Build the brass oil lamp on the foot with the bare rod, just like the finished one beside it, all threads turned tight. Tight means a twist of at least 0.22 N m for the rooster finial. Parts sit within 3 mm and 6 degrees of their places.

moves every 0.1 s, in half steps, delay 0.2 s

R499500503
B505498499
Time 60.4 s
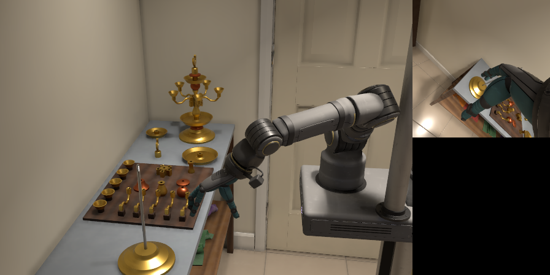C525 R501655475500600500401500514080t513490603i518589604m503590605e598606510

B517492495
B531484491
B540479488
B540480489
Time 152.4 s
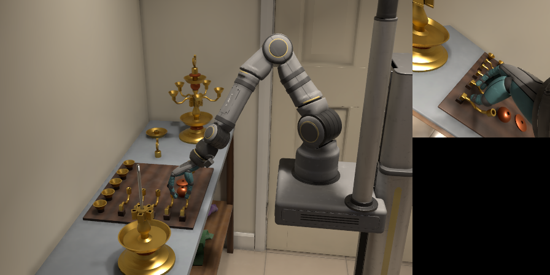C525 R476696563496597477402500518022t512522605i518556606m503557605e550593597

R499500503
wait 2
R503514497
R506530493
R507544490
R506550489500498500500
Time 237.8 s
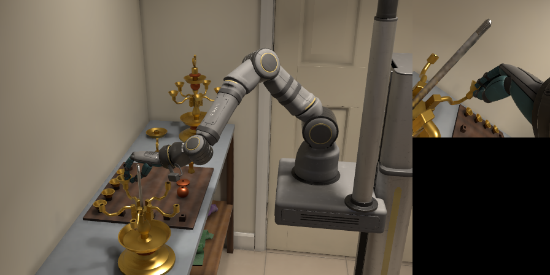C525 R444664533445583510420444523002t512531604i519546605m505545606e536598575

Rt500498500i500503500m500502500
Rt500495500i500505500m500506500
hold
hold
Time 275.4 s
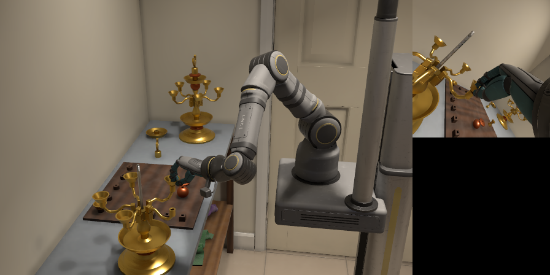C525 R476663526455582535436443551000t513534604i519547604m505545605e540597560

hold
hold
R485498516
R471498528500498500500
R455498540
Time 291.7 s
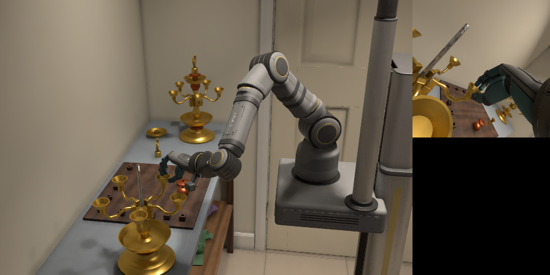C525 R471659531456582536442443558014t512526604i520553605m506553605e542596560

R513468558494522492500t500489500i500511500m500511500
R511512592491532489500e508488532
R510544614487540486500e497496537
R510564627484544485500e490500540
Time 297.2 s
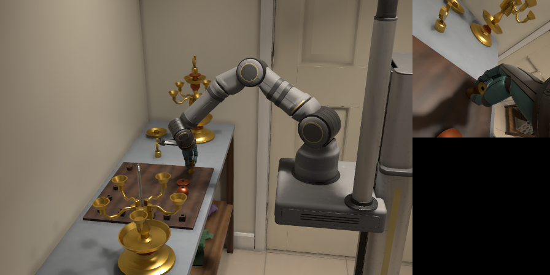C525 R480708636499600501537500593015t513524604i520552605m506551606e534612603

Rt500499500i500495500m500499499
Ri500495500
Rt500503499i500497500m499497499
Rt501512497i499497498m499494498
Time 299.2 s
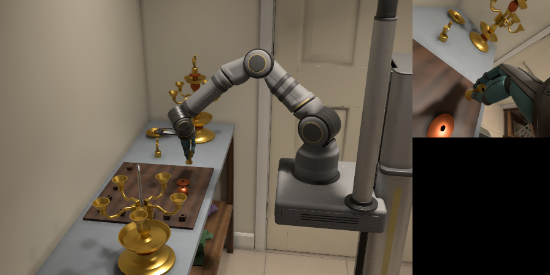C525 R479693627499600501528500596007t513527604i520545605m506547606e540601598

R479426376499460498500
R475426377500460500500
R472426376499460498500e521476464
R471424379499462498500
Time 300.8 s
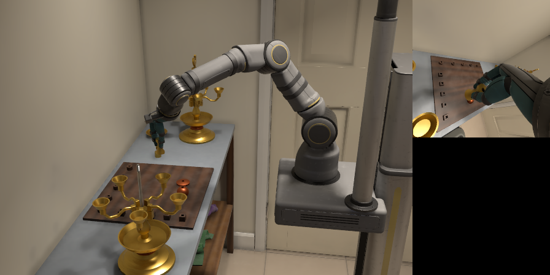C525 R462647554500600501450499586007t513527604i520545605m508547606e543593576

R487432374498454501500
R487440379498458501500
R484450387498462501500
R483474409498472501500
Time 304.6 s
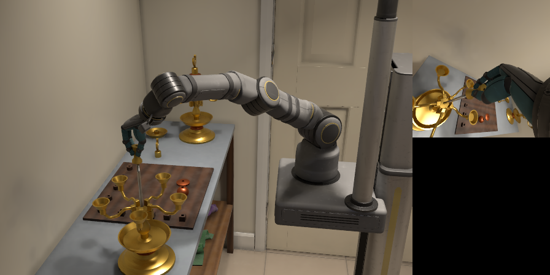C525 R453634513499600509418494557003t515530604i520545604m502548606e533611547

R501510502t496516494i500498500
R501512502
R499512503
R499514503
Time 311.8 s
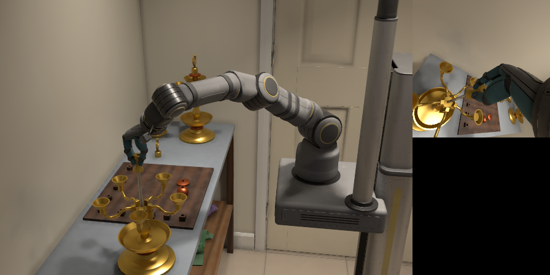C525 R453640513499600509418494557005t513527604i520544605m505547605e533609550

hold
R498498505
R495500504
hold
R498500501
R500500500
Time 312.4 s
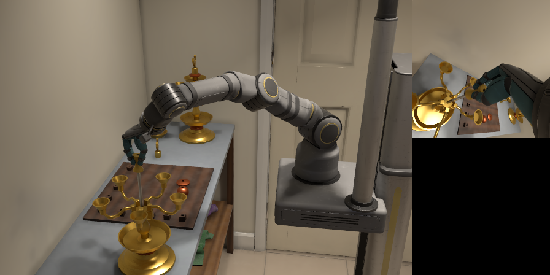C525 R453640513499600509418494557006t513527604i520544605m505547605e533610550

R504500498t496518493
R504500500
R505500502
R505498506
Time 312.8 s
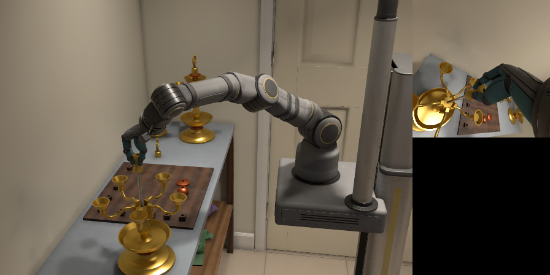C525 R453640513499600509418494557006t513527604i520544605m505547605e533610549

hold
R501498508
R500498509
R497498508
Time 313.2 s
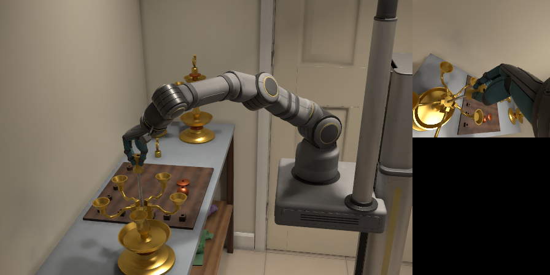C525 R453640513498600509418494557006t512527604i520544605m505548605e533608550

hold
R498498505
R499498503
hold
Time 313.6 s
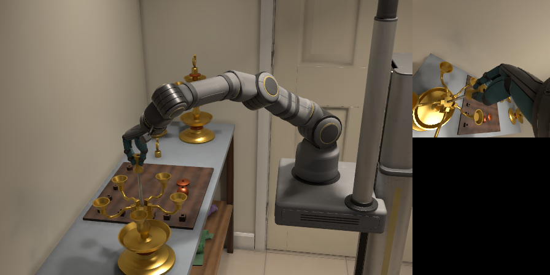C525 R453640513499600509418494557006t512527604i520544605m505547605e533609550

hold
hold
R500500504
R500502504
R500504504
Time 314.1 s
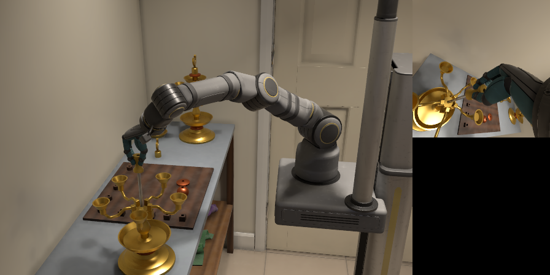C525 R453640513499600509418494557006t512527604i520544605m505547605e533609550

R500506504
R500508504
hold
R500496504
Rt498517494i499498499
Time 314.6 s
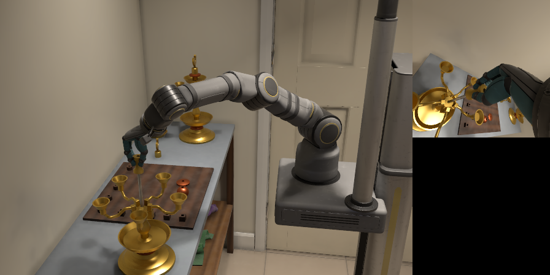C525 R453641513498600509418494557006t512527604i520544605m505547605e533609550

hold
hold
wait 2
R501508506488500508500i500499500m499486492
R501520508478500514500t497515495m500487493
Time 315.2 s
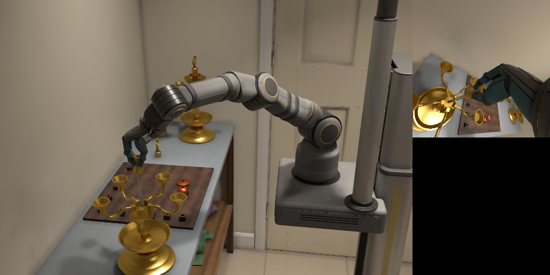C525 R453641513499600509418494557006t512527604i520544604m505547605e533609550

R504532509468498521500i500501500m498488493
R506538508463498525500t499515496m496488494
R507542510461498526500t500514496
R507546510461498526500t501514496i500499500
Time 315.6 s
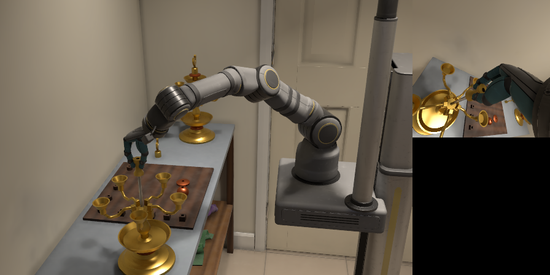C525 R453644513491600498418494557008t510526604i520545605m507548605e536601559

R507554510464498523500
R506564508470498520500
R506580508477498513500i499497499m498489495
R503590507
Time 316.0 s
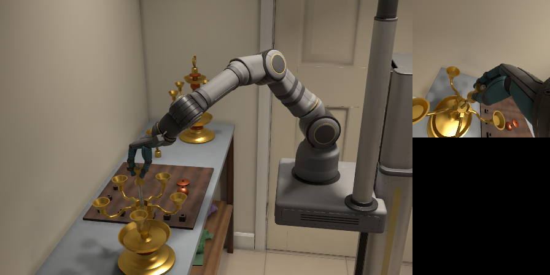C525 R453651513477595479419493558008t512526605i521546605m506547605e541595566

R502586505t499513496
R502570505e479518498
R502546505
R502524504t499510497i499497499m501492496
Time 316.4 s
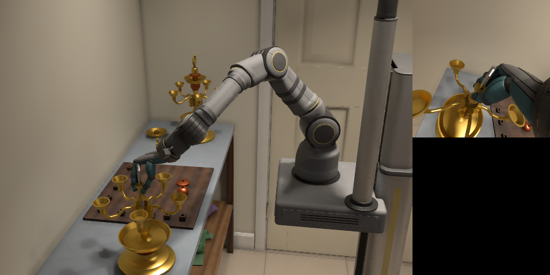C525 R453664513473592472418494557008t512526605i520547606m503546604e540596567

Rt500503499i500499500m501498499
Rt499500500i500501500m500501500
Rt499499500i500501500m499502500
Rt499499500i500502500m499502500
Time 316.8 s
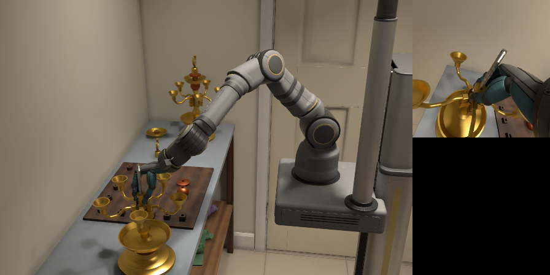C525 R453668514473592472418494558010t513524605i521548606m504547604e538597567

Rt499498500i500502500m499502500
R501498502t500495499i500507499m500506500
Rt500491499i499513499m501512500
Rt500494500i499511500
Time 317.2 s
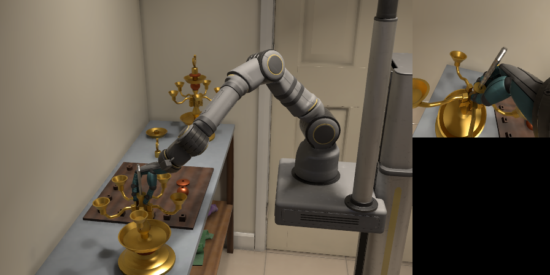C525 R453668514474592472418494558015t512522605i521550606m503550605e538597567

Rt500498500m501507501
hold
Rm501501500
hold
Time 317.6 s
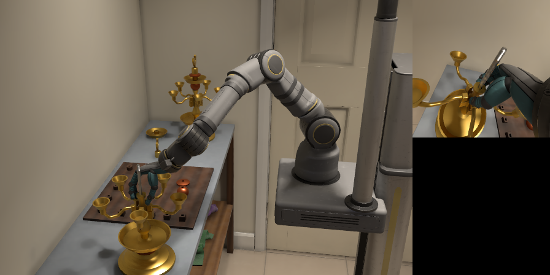C525 R453668514474592472418494557032t512517604i520562606m504561605e538597567

hold
R509490516
R520478528502500499500
R527460540508500494500
R529448544518502487500
R527438545528504480500
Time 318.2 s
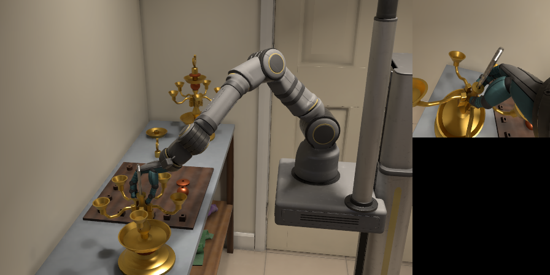C525 R455666516474592472418494557032t512517604i520562606m505561605e541594569

R528434547535504475500t500497500i500503499m500503500
R532438560534508474500t500492500i500508499m500509500
R535448581529514476500t500489500i500511500m500512500
R539470605518522481500
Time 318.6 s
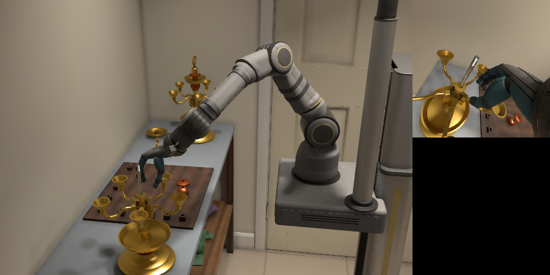C525 R460658523482597486419494558035t512515604i520563605m505563605e545591569

R539492625509530487500
R537520635505534491500
R533542636502538495500
R526564631502542495500e513492525
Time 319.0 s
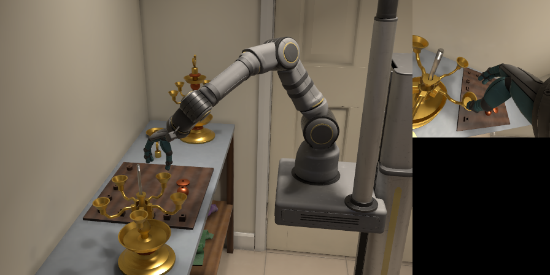C525 R466653539491600497425495566055t512506604i520573605m505574605e552587572

R523578623500542496500e496502524
R519588619502544495500
R520592616500542496500
R523594615500542496500
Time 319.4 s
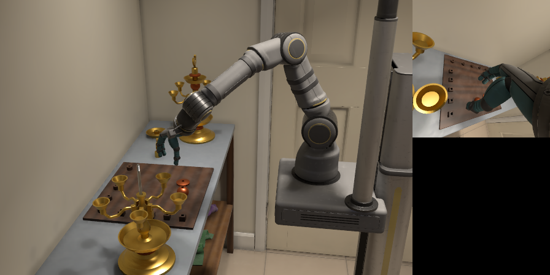C525 R470663559493600499441497581055t512506604i520573605m505574605e553587576

R530592614500542496500
R537590615500540496500
R542588613499538494500
R539590601498534495500
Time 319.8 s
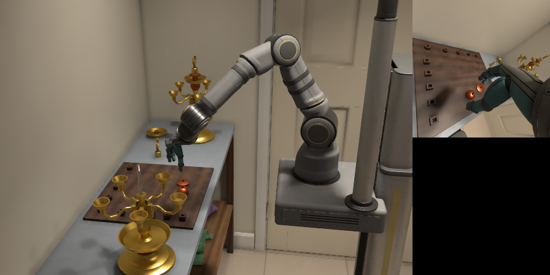C525 R474677577496600501461498592055t512506604i520573605m505574605e549589580

R534592585498528495500
R519584557498520496500e460532527
R509570533e462532522
R502544514
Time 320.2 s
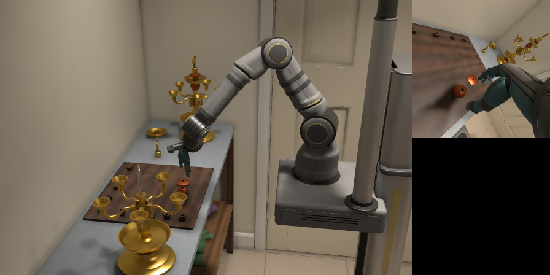C525 R480691592499600500478500597055t512506604i520573605m505574605e544593584

hold
hold
R500502500
hold
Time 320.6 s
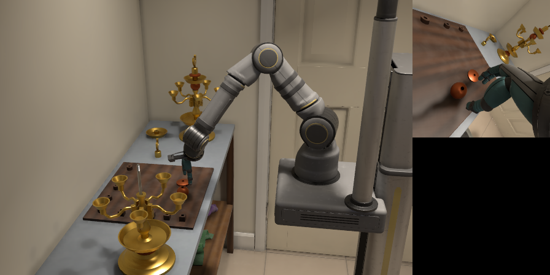C525 R480698595500600500481500598055t512506604i520573605m505574605e541595585

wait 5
R500500500
hold
hold
R488510499
R479520497
R470532496
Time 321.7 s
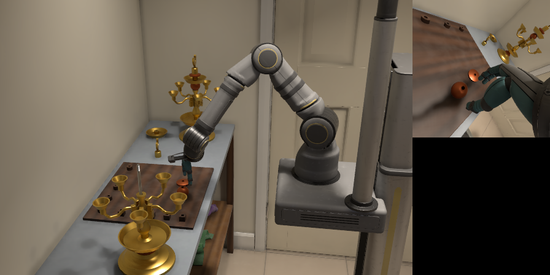C525 R480699594499600500481500598055t512506604i520573605m505574605e541596585

R467538495
R476544496
R486546498
R494544501
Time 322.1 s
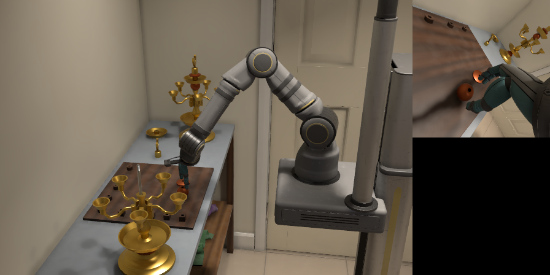C525 R476703594500600500481500598055t512506604i520573605m505574605e535601586

R497538499
R500528500
hold
hold
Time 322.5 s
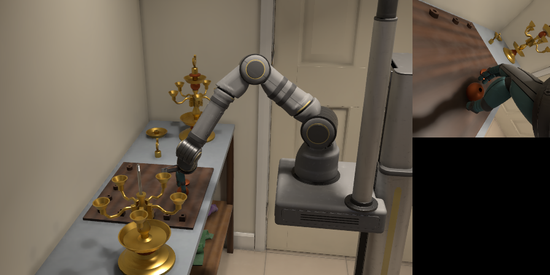C525 R475710593500600500481500598055t512506604i520573605m505574605e531605585

Rt500504500i500498500m500497500
Rt500506500i500495500m500495500
Rt500506500
Rt500505500i500495500m500495500
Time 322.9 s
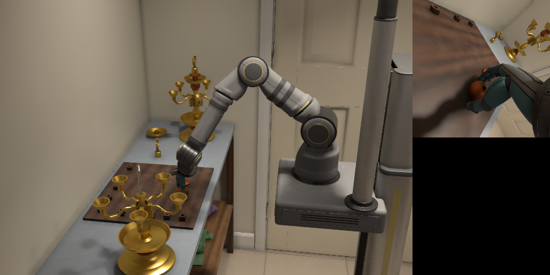C525 R475712593500600500481500598054t512506604i520573605m505573605e531605585

Rt500504500i500495500m500495500
Rt500504500i500495500m500495500
Rt500504500i500495500m500496500
Rt500504500i500495500m500496500
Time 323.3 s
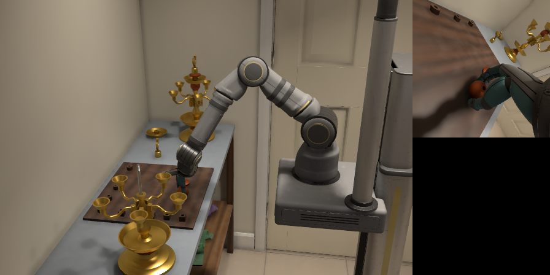C525 R475712593499600500481500598040t512513604i520566605m505566605e531605585

Rt501500500i500495500m500498500
Rt501503500i500498500
Rt501510498i500496499m500496499
Rt501518496i499493498m500494498
Rt501518496i499492498m500493498
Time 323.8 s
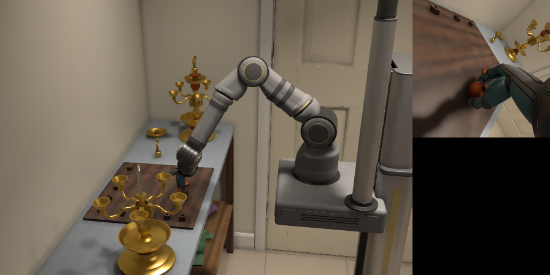C525 R475712593499600500481500598035t513514604i520562606m505563605e531605585

Rt501518496i499491498m500491498
hold
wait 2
R498478501
R497456499
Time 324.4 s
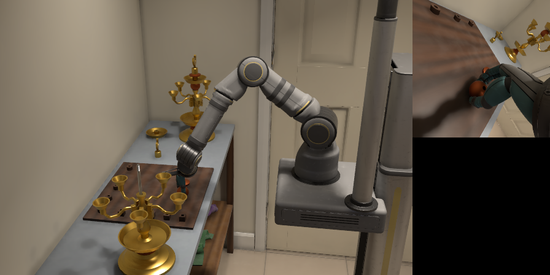C525 R475712593500600500481500598032t513517604i520561605m505562605e531605585

R496432491500496500500
R494418481500492500500
R487408462500486500500
R479402444500478500500e538462487
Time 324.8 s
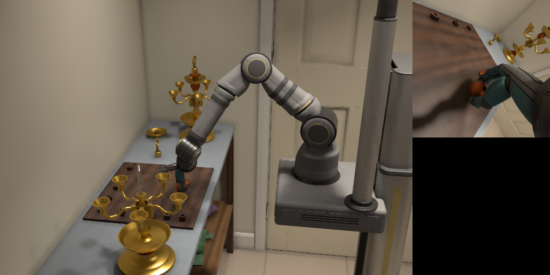C525 R474705593499600500480500598032t513517604i520561605m505562605e533603585

R471400426500472500500
R467398414500468500500
R467396407500464500500
R470396404500464500500
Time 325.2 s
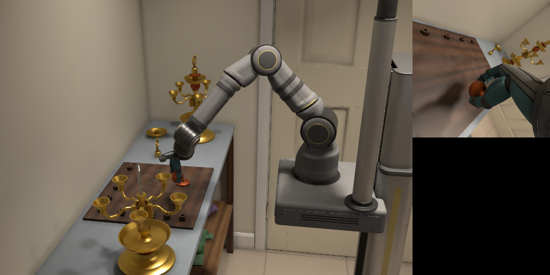C525 R470689582499600500467500594032t513517604i520561605m505562605e540595582

R470394404500462500500
R471392403500462500500
R472392405500462500500
R475392406500462500500
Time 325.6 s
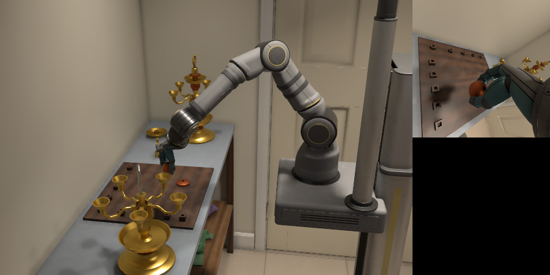C525 R465673567499600500449500586032t513517604i520561605m505562605e545592578

R475392406500462500500
R477392405500460500500e501498487
R480396402500460500500
R482400398500458500500
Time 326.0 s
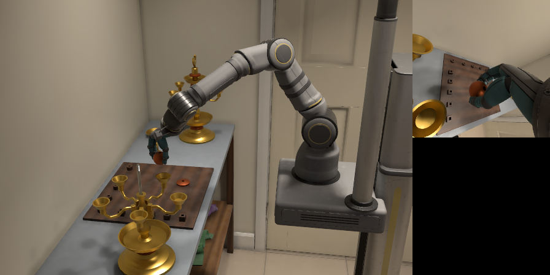C525 R461656552500600500432499574032t513517604i520561605m505562605e546590575

R484404393498456501500
R485408390498456501500
R488420391498458501500
R486436397500462500500
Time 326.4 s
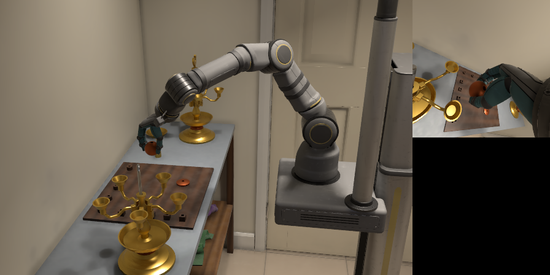C525 R459641536500600500417500556032t513517604i520561605m505562605e544592572

R487464414500472500500
R485488434500482500500
R489500461
R494502481
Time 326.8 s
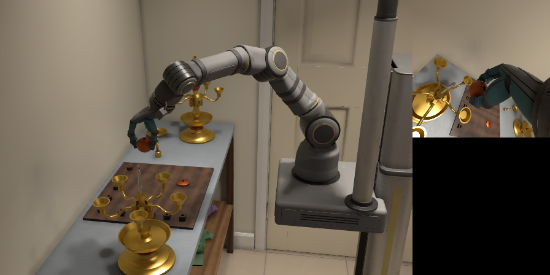C525 R457634522500600500409500542032t513517604i520561605m505562605e541595567

hold
hold
hold
hold
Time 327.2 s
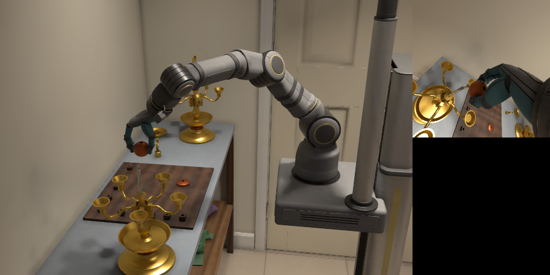C525 R456635518500600500408500540032t513517604i520561605m505562605e538597564

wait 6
R500496504
hold
hold
hold
hold
R500498500
R498500496
R497502493
R496504491
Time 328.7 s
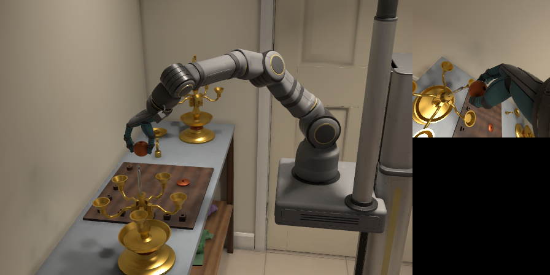C525 R456635518500600500408500540032t513517604i520561605m505562605e538597564

R496504491
R494504492
R493504490502500499500
R493504490
